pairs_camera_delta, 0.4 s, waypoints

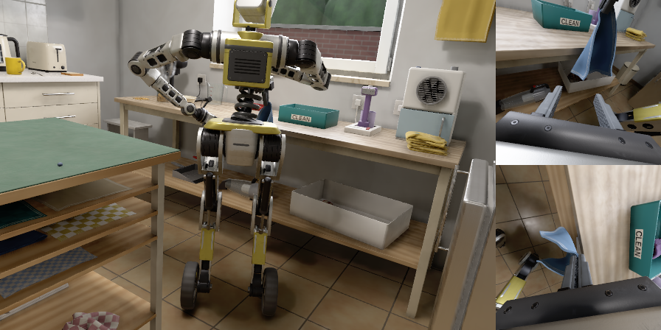R 91 -309 1848, 12 81 57, 49 -54 68, 3. L -105 -193 1839, 84 34 42, 33 29 -90, 60. Base. Camera 1121, 8 -96 -28

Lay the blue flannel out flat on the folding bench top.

R: position x=+0 y=+0 z=+0 rotation rx=+0.0 ry=-0.1 rz=-0.1 grip=-3 | L: position x=+92 y=+47 z=+26 rotation rx=+6.2 ry=-2.1 rz=-13.6 grip=-9 | base forward=+0 left=+0 turn_left=+0.0
